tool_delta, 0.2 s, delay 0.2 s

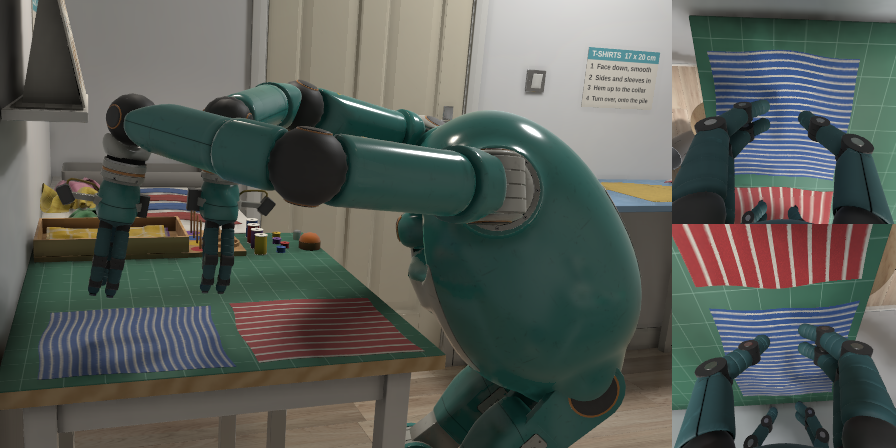R -168 323 1024, -7 100 -5, 31 -2 -95, 31, tips 0 -24 146, 12 24 147, -12 23 147. L -316 322 979, -17 98 -7, -30 1 95, 31, tips 0 25 145, 12 -24 147, -12 -23 147. Base. Camera 412, 1 22 98, 100 -6 0

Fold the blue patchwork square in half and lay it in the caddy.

R488501541501503502501t500500500i500500500m500500500 L510501543500487501501t500500500i500501500m500500500 B500500500
